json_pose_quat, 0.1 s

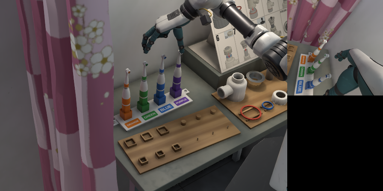R 574 -384 1035, 6 5 -100, 78 62 8, 96, tips 15 -11 123, 24 106 124, 7 106 125, -10 40 65, -21 39 59. Base. Camera -25 711 1930, 39 -64 -66, -84 -55 4
{"arm": {"position": [0.574, -0.384, 1.035], "rotation": [0.018, 0.432, 0.901, 0.037], "gripper": 0.096, "thumb": [0.015, -0.011, 0.123], "index": [0.024, 0.106, 0.124], "middle": [0.007, 0.106, 0.125], "ring": [-0.010, 0.040, 0.065], "little": [-0.021, 0.039, 0.059]}, "base": [0.000, 0.000, 0.000]}

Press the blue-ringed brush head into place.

{"arm": {"position": [0.571, -0.383, 1.047], "rotation": [0.037, 0.466, 0.882, 0.062], "thumb": [0.015, -0.012, 0.123], "ring": [-0.010, 0.040, 0.066]}}
